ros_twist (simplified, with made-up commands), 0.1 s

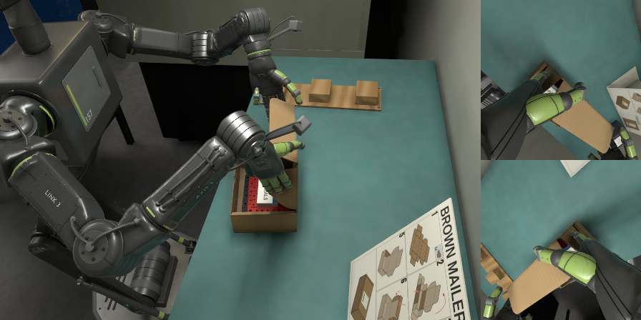R 544 -96 1100, -2 94 -35, 25 -34 -91, 76, tips 76 57 100, 27 143 97, 4 153 102, -17 146 96, -24 37 54. L 539 26 1101, 8 -94 -35, -21 -35 91, 70, tips 75 -63 95, 26 -144 96, 5 -154 102, -18 -145 97, -24 -37 54. Base. Camera 614 -738 1690, -16 70 -69, 99 12 -11

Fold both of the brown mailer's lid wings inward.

right_twist: {linear: {x: 0.029, y: 0.012, z: -0.046}, angular: {x: -0.05, y: 0.26, z: 0.07}}
right_gripper: {position: 0.075}
right_thumb: {thumb_x: 0.000, thumb_y: 0.000, thumb_z: 0.000}
right_index: {index_x: 0.000, index_y: 0.000, index_z: 0.000}
right_middle: {middle_x: -0.003, middle_y: 0.000, middle_z: 0.010}
right_ring: {ring_x: 0.000, ring_y: 0.000, ring_z: 0.000}
right_little: {little_x: 0.000, little_y: 0.000, little_z: 0.000}
left_twist: {linear: {x: 0.029, y: 0.002, z: -0.045}, angular: {x: 0.01, y: 0.26, z: -0.08}}
left_gripper: {position: 0.073}
left_thumb: {thumb_x: -0.018, thumb_y: 0.006, thumb_z: 0.011}
left_index: {index_x: 0.015, index_y: 0.005, index_z: -0.008}
left_middle: {middle_x: -0.003, middle_y: -0.008, middle_z: -0.014}
left_ring: {ring_x: 0.000, ring_y: 0.000, ring_z: 0.000}
left_little: {little_x: 0.000, little_y: 0.000, little_z: 0.000}
cmd_vel: {linear: {x: 0.000, y: 0.000}, angular: {z: 0.00}}
